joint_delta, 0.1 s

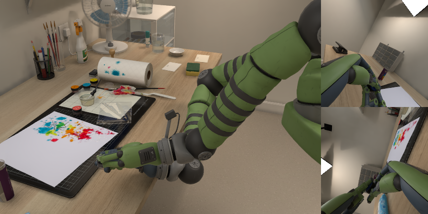R joints 73 102 52 110 -57 -75 33, 675 -301 109, 89 32 32, 37 -93 -8, 14, tips 15 22 147, 13 65 146, 6 37 67. L joints -50 80 -12 87 34 -55 47, 672 -318 129, 52 -75 -42, -85 -47 -22, 0, tips 16 -35 148, 17 -46 139, 6 -38 67. Torso joints 475. Camera 821 330 646, -37 -78 -50, -90 43 1

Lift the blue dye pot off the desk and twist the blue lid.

R501498502502500498499486t503537496i507460480m501499499 L501502499501503500498501t498505498i499494505m500504514
